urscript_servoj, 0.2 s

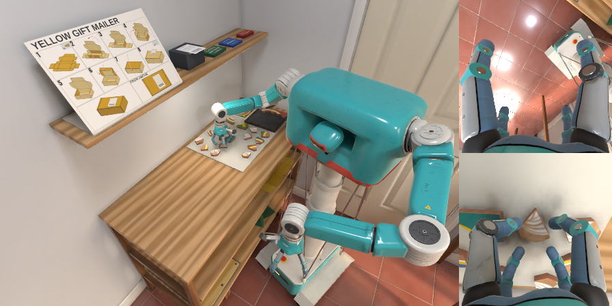R joints -26 42 25 107 48 -94 11, 187 -585 860, 0 -1 -100, 91 -41 0, 52, tips 0 -33 123, 32 0 123, 0 32 123, -33 0 123. L joints 71 38 -78 92 -101 79 -23, 462 139 952, 0 0 -100, 0 -100 0, 126, tips 0 73 123, 73 0 123, 0 -73 123, -73 0 123. Torso joints 558. Base. Camera 851 364 1797, -45 -60 -66, -77 63 -5
servoj([-0.4600, 0.7350, 0.4378, 1.8678, 0.8437, -1.6455, 0.1854]) # right
rq_move(151) # right
set_thumb([0.000, -0.033, 0.123]) # right
set_index([0.032, 0.000, 0.123]) # right
set_middle([0.000, 0.032, 0.123]) # right
set_ring([-0.033, 0.000, 0.123]) # right
servoj([1.2387, 0.6701, -1.3578, 1.5975, -1.7666, 1.3852, -0.3952]) # left
rq_move(0) # left
set_thumb([0.000, 0.073, 0.123]) # left
set_index([0.073, 0.000, 0.123]) # left
set_middle([0.000, -0.073, 0.123]) # left
set_ring([-0.073, 0.000, 0.123]) # left
set_torso([0.558])
set_base([0.000, 0.000, 0.0000])

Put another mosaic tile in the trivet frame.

servoj([-0.4607, 0.7284, 0.4317, 1.8578, 0.8370, -1.6325, 0.1806]) # right
rq_move(150) # right
set_base([0.000, 0.000, 0.0002])
